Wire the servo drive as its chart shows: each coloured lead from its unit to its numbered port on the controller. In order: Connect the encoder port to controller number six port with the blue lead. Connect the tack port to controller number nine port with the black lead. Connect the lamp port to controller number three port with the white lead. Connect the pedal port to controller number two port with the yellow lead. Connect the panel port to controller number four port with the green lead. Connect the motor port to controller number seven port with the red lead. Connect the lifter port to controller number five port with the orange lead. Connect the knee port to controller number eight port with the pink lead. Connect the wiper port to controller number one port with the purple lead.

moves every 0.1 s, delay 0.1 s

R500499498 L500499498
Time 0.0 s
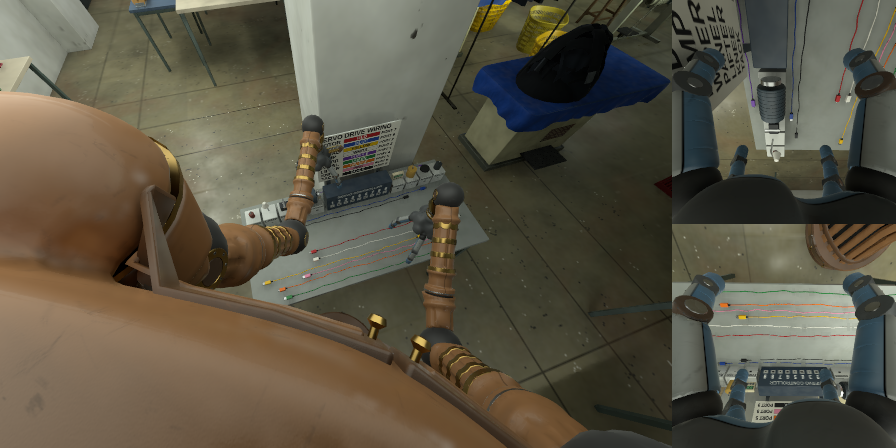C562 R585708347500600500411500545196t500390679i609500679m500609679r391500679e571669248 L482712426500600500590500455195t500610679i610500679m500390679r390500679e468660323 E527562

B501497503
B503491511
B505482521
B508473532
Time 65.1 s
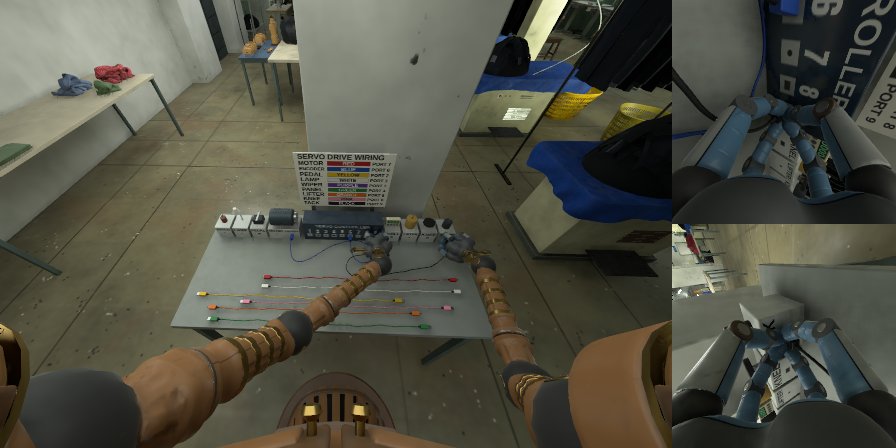C550 R640729420498554584424554463008t500489672i515493674m495516674r492501671e615662264 L551729422508554584427446542005t500510673i515508675m496485675r491499672e474660294 E500550

R498499496e506497497 L499498497500500500500
Re503498501 Lm505522487
hold
hold
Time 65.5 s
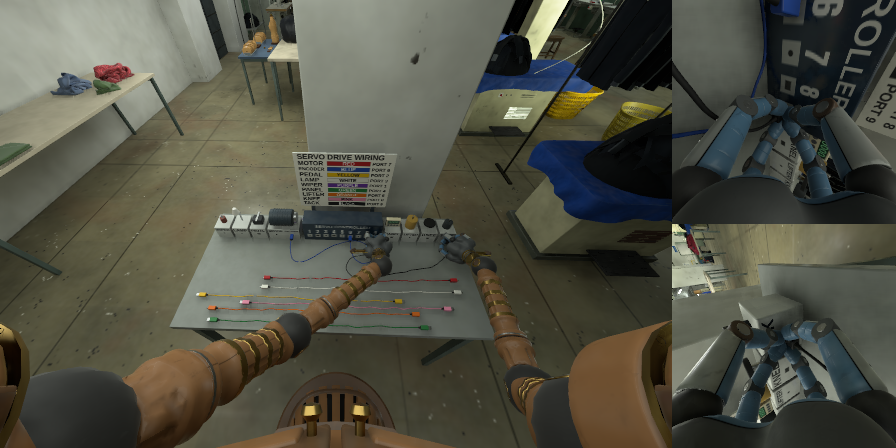C550 R640729418498554584424554463008t500489672i515493674m495516674r491501671e616662261 L551729419508554584426447542005t500510673i514508675m495485676r490499672e472661291 E500550

Lm505522486
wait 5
Li479492487r514501491
hold
hold
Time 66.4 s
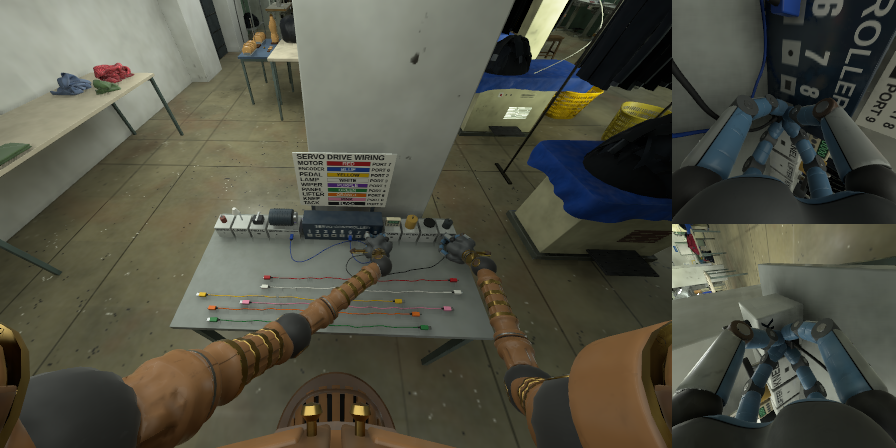C550 R640729418498554584424554463008t500489672i515493674m495516674r491501671e616662261 L551729419508554584426447542005t500510673i514508675m495485676r490499672e472661291 E500550

L499499498
Lm505521487
hold
Ri483507489 Li480491488r513502492
hold
Lt500493496m505520487
hold
Li481491488m506519488
Li482491489r512502493
Lt500494497m506518489
Lr511502493
Li483491490m505518490r511502494
Lt500495497i484491491m505517490r510502494
Lt500496497i485491491m506516491r509502495
Lt500496498i486491492m506514492r508502496
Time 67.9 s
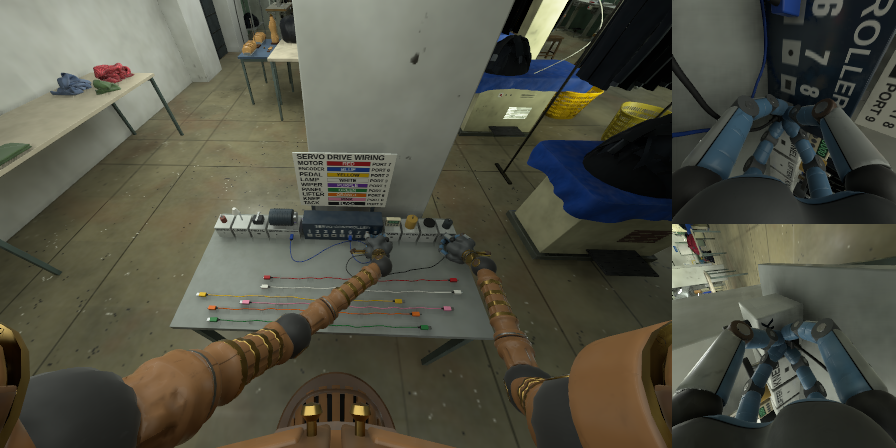C550 R640729418498554584424554463008t500489672i515493674m495516674r491501671e616662261 L551729419508554584427446542004t500510674i514509676m495486676r490498673e472661291 E500550

Lt500497498i487491493r507502496
Lt500497499m505513493r506502497
Lt500498499i488491494m505512493r505502497
Li489491494m506512494r505502498
Lt500499499i490491495m506511494r504502498
Lt500499500m506510495
Li491492496m505509495r502502499
Lt500499500i492492496
Ri483504489m504483489 Lt500500499i492493496m504508496r501502499
R499499499t500502499i487504493m504487493r506499497 L499499501t500502500i495493497m504505497r499502500
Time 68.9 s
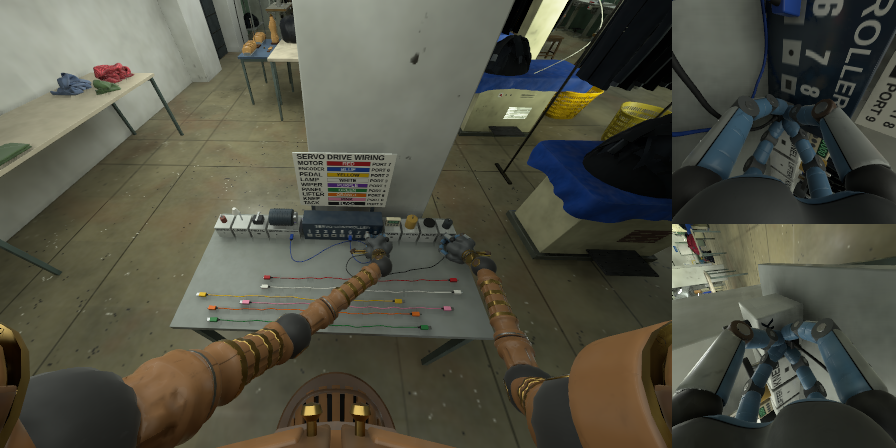C550 R640729418498554584424554463008t500489672i515493674m495516674r491501671e616662261 L551729419508554584427446542006t500511675i514508677m495485677r490499674e472661291 E500550

R499499501t500495503i498504499m504498499r495499503e509494506 L499499503t500505503i499493500m504501500r495501503
R499499499t500486506i510507504m504509504r484499507e511493503 L499499501t500512504i509493502m504491502r487501505
R499499496t500486506i513507505m504512505r482500507e509495500 L499499498t500514503i512493502m504488501r485500504
R500498492t500486505i513505504m505512504r486500505e509496495 L499499493i513495501m505488501
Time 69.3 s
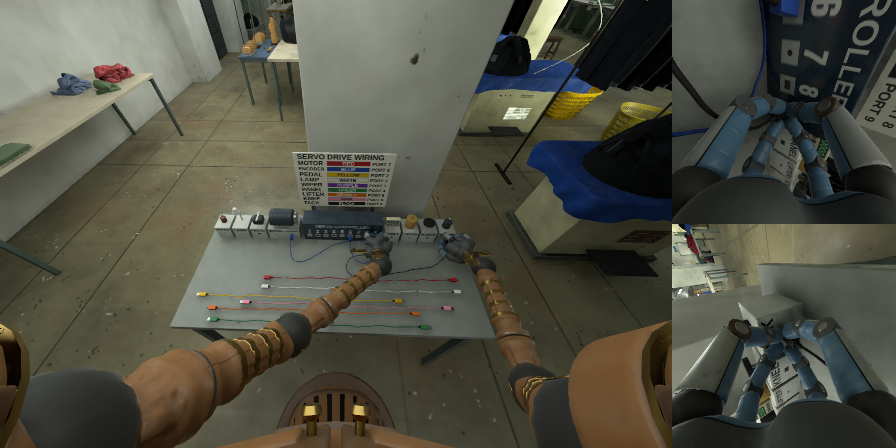C550 R640729418498554584424554463013t500485674i517493675m496518675r487500674e618661262 L551729420508554584427446542014t500517678i517507677m496482678r485500677e473661292 E500550

R499496488t500488505i508505503m502506502e511495490 L499497487t500503501i506494501m503496501r497500501
R499488479t500488503i504502500m501504500r494500501e510497479 L499489478t500504501i507496501m501496501r496500501
R498481470t500496501m500501500r497500501 L497481470t500503500i503499500m500498500r496500500
R496482471499505501500t500501499i500499499r498500500 L485481468500494499500i501501500
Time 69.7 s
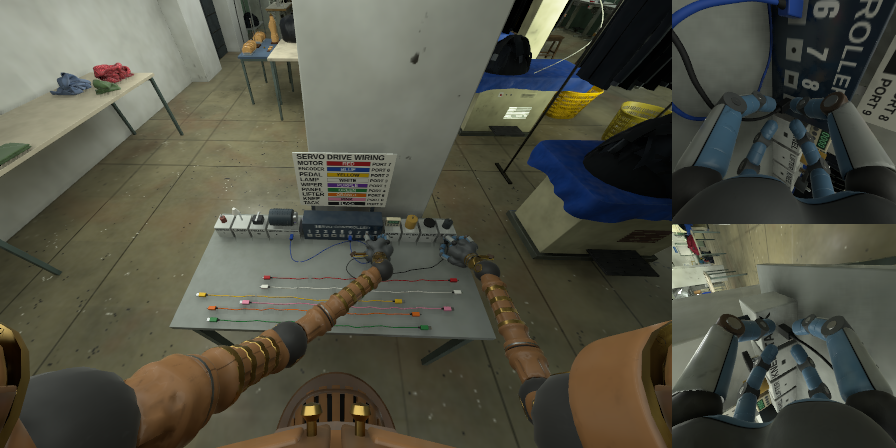C550 R640726410498554584424554463042t500468680i530501679m500529679r472500679e620660254 L551726412508555583427447542035t500527679i530499679m500472679r474500679e469664286 E500550

R495488480498512502500 L471484472498487499500r498500500
R495492486497515502500 L464488478497484499500
R496495488497515502500 L462492485498484499500
R497496488497515502500 L462495488498485499500
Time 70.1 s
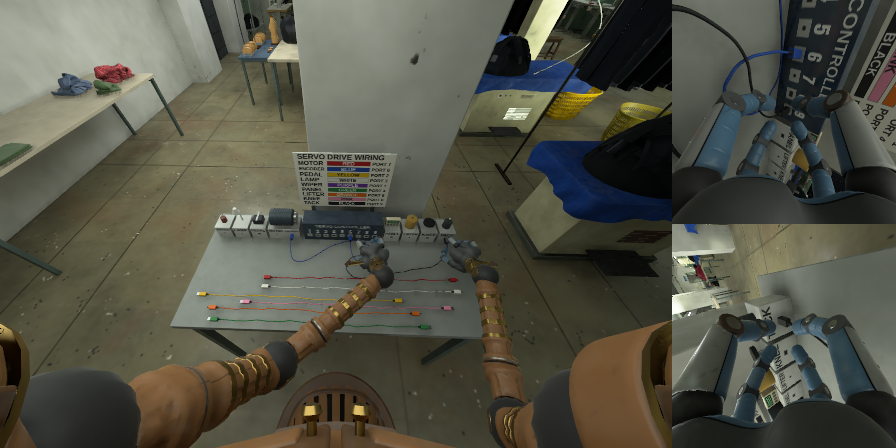C550 R639721403510557582417551475040t500470679i530500679m500529679r471500679e603669246 L539720401495557582419450530039t500529679i530500679m500471679r471500679e464670276 E500550

R498494488497515501500e438514513 L463495488497485499500
R497494488497515501500e434511519 L463495489497485499500
R495496487497514501500 L462496490498485499500
R494497486497514501500 L460497491498485499500
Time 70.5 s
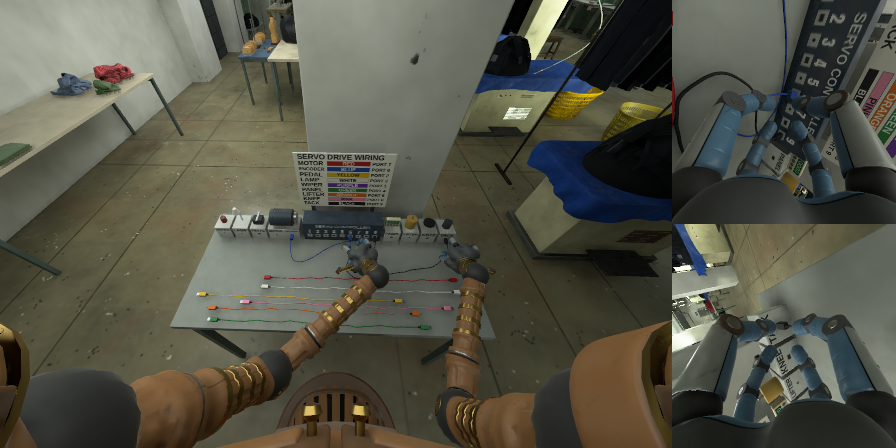C550 R639719398526560575412548492040t500470679i530500679m500529679r471500679e576676250 L522718396479561576413453514039t500529679i530500679m500471679r471500679e461672271 E500550

R495496483496518501500e465500508 L454495490497483499500
R493496480495521502500e477500502 L444496487496479499500
R492496479495523502500e488500499 L439496487496477499500
R493496479495523502500e502500497 L438497487496477498500
